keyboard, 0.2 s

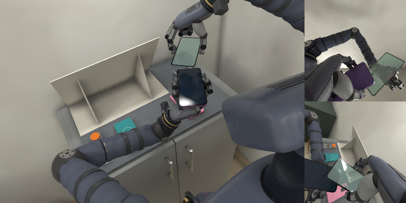R 56 394 575, 0 100 1, -96 0 28, 66, tips 15 6 124, 24 87 125, 6 87 126, -10 41 63, -21 39 57. L 55 454 504, 0 -100 9, -100 0 1, 65, tips 15 -7 124, 24 -87 126, 6 -87 125, -10 -43 56, -22 -42 51. Base. Camera 739, -9 72 69, 99 12 0

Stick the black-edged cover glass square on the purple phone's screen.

R> a1 r5 s44 q6 x15 L> x15
